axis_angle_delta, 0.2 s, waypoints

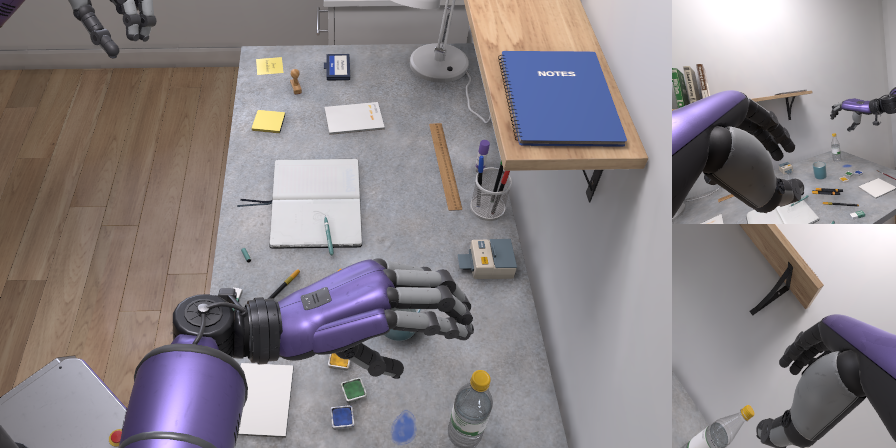R 632 -745 1061, 47 -55 -69, 72 -21 66, 107, tips 27 15 218, 37 149 219, 7 149 219, -22 150 213, -48 153 191. L 701 108 1163, -19 -72 -67, -49 66 -57, 51, tips 26 -43 218, 42 -121 219, 11 -121 219, -17 -70 115, -38 -68 104. Camera 137 -1058 1995, 46 46 -76, 70 -71 -1

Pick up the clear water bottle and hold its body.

right position: -1.3 -0.8 -2.5; rotation: 0.68 -0.66 -0.31 16.7; gripper: 10.7; thumb: 0.0 0.0 0.0; index: 0.0 0.0 0.0; middle: 0.0 0.0 0.0; ring: 0.0 0.0 0.0; little: 0.0 0.1 0.0
left position: -0.6 0.3 0.0; rotation: 0.41 -0.82 -0.40 5.1; gripper: 5.1; thumb: 0.0 0.0 0.0; index: 0.0 0.0 0.0; middle: 0.0 0.0 0.0; ring: 0.0 0.0 0.0; little: 0.0 0.1 0.0
